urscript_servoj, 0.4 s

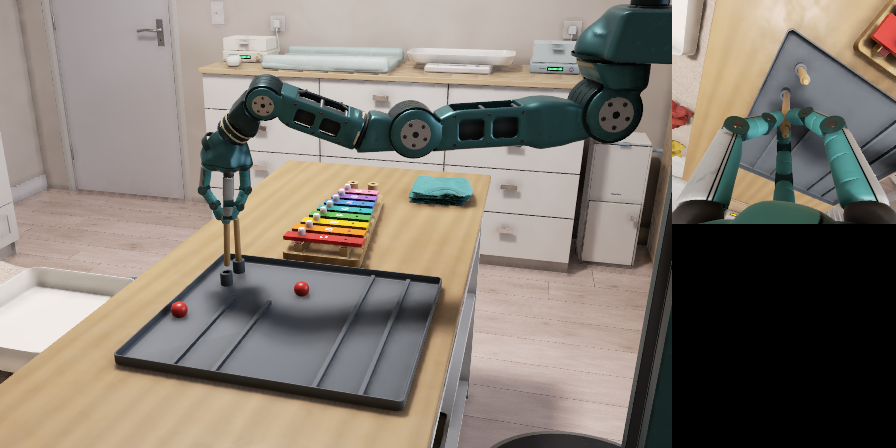R joints -19 79 32 -14 -68 -161, 736 197 927, 9 0 -100, -100 -1 -9, 6, tips 0 -9 152, 11 6 152, -11 6 152. Torso joints 491. Base. Camera 186 1297 1366, 27 -89 -35, -96 -29 0
servoj([-0.3347, 1.3727, 0.5548, -0.2483, -1.1810, -2.8130])
rq_move(244)
set_thumb([0.000, -0.009, 0.152])
set_index([0.011, 0.006, 0.152])
set_middle([-0.011, 0.006, 0.152])
set_torso([0.491])
set_base([0.000, 0.000, 0.0000])

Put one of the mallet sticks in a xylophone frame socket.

servoj([-0.2376, 1.2400, 1.0285, -0.2871, -1.4921, -2.8861])
rq_move(255)
set_thumb([0.000, 0.003, 0.146])
set_index([-0.006, -0.003, 0.142])
set_middle([0.006, -0.003, 0.142])
set_base([0.000, 0.000, 0.0003])
